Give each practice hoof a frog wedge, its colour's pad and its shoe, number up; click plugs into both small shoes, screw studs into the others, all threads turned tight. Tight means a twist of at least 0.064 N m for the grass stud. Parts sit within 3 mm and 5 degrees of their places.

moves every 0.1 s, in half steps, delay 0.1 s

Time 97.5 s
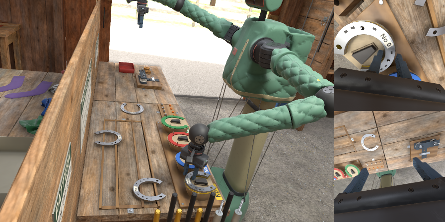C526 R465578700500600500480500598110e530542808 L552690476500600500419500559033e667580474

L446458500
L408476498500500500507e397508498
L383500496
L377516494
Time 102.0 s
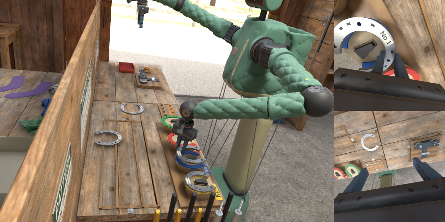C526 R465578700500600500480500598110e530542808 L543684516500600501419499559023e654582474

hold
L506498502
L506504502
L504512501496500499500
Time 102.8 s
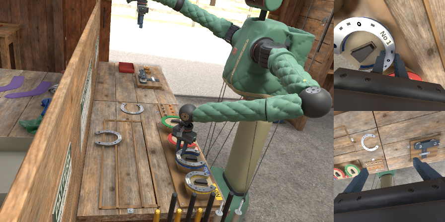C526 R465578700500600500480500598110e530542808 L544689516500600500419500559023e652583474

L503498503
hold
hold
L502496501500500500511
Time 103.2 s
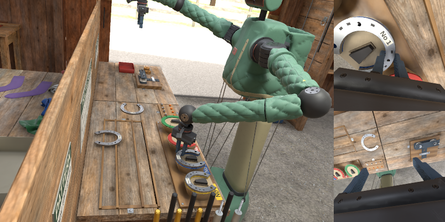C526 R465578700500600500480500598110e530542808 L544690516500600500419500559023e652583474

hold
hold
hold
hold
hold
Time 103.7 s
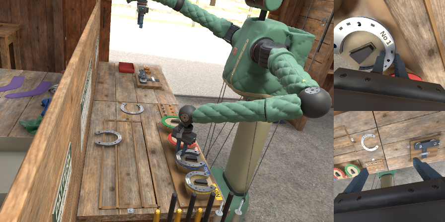C526 R465578700500600500480500598110e530542808 L544690516500600500419500559023e652583474

L501494503
L495474507
L480454511500498500507
L445458525500492500500e436498504
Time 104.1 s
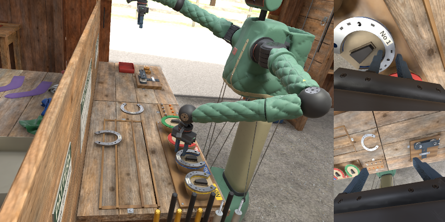C526 R465578700500600500480500598110e530542808 L543688516500600500419500559034e652583474

L407476538500488500500e390506512
L386498547500488500500e363512520
L379512549500486500500
L379518549499486502500
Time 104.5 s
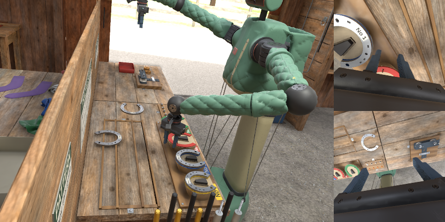C526 R465578700500600500480500598110e530542808 L526684523500600500415500553041e635583476

L386518547499486502500
L387518550499486502500
L387518550499486502500
L383520550499486502500e368528566
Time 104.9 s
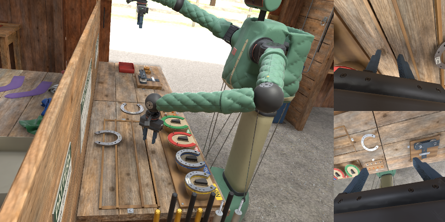C526 R464578700500600500480500598110e530542808 L501689533500600500410500544041e610588483

L384520546499486502500e372526571
L384520548499488502500
L391522545499488502500
L420522533499490502500
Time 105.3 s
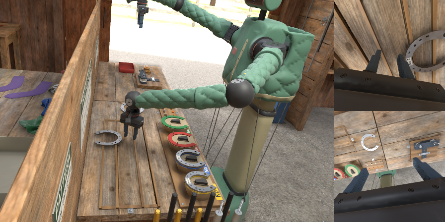C526 R465579700500600500480500598110e530541808 L476694543500600500406500535041e586593496

L451520519499494502500
L482510508
L497500501
hold
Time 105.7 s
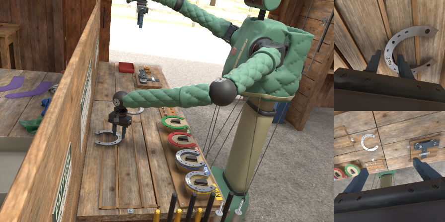C526 R464579701500600500480500598110e530541808 L463698548500600500405500531041e575597504

L503498499500500500500
L503502499
L503514499
L504526500
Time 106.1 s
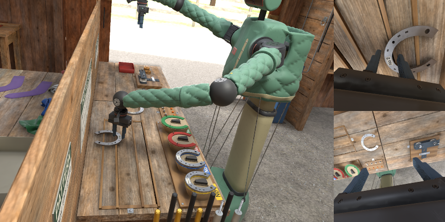C526 R465578700500600500480500598110e530541808 L464698548500600500405500531041e575597504

L506530500500502500500
L504526500
L504514500
hold
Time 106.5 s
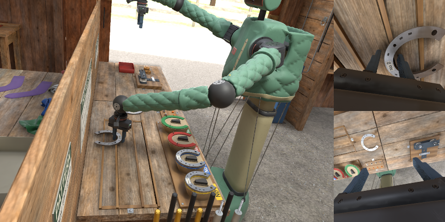C526 R464578700500600500480500598110e530541808 L464704548500600500405500531041e574600505

L502496501
L502496501500500500460
hold
hold
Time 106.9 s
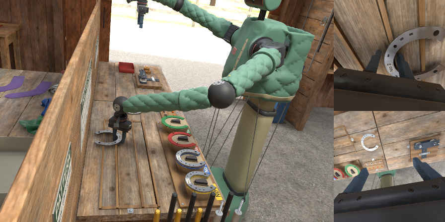C526 R465578700500600500480500598110e530541808 L464705548500600500405500531037e574600506

hold
hold
hold
L508470501500494500500
L516446502500482500500
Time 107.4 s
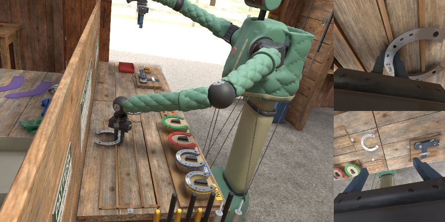C526 R465578700500600500480500598110e530541808 L464705548500600500405500531022e574600506

L537436504499450502500
L561444509499420502500e533478470
L578456510499404502500e541484467
L576464509501406503500e540490471
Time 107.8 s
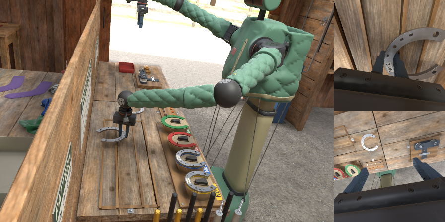C526 R464579700500600500480500598110e530541809 L472696548501600499400501497022e581595500

L576468509501404503500
L575468511501400503500
L577468512499398502500
L578470510500400500500
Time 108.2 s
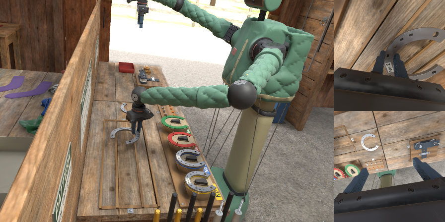C526 R465578700500600500480500598110e530542808 L487689550500600500426500433022e593592492

L579470512499400502500e543496479
L579470512499400502500e542496480
L578476510499402502500e542498482
L578484510500400500500e541504484
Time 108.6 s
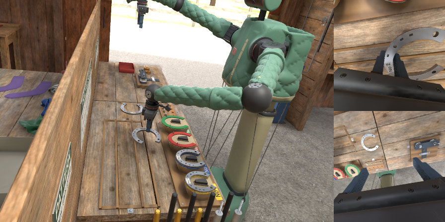C526 R465578700500600500480500598110e530541808 L504684552500600499491499400022e605591485

L575490511500400500500e540508486
L575494511497400501500e540506486
L578494510497402501500
L574494510498408499500
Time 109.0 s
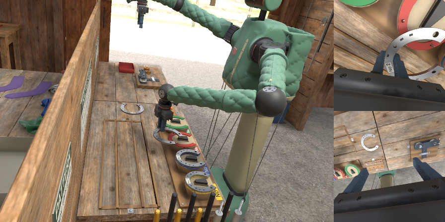C526 R465578700500600500480500598110e530542808 L520682554499600500561500420022e617591481

L557502508500428500500
L539508505498452499500
L520508504499476497500
hold
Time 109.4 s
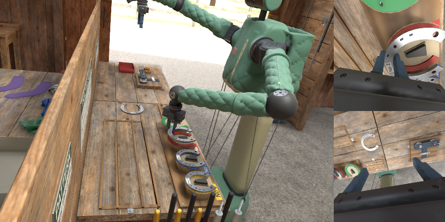C526 R465578700500600500480500598110e530542808 L532684555499600499593501463022e626592479

hold
hold
L504500501499500497500
L504506501500500496500
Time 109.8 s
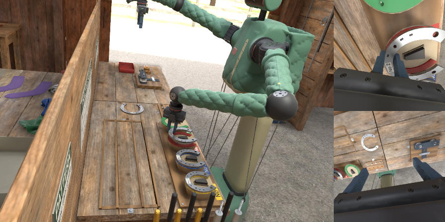C526 R464579700500600500480500598110e530542808 L532684556499600499594500466022e626593479

L503514503
L501516503e478506506
L501514503
L502510501
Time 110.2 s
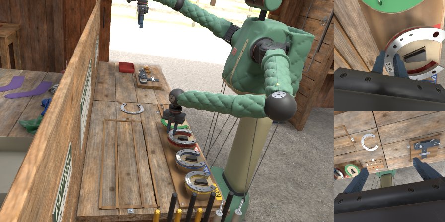C526 R465578700500600500480500598110e530542808 L532688556501600500594499466022e625594479

L504506501
hold
hold
L501498503500500500511
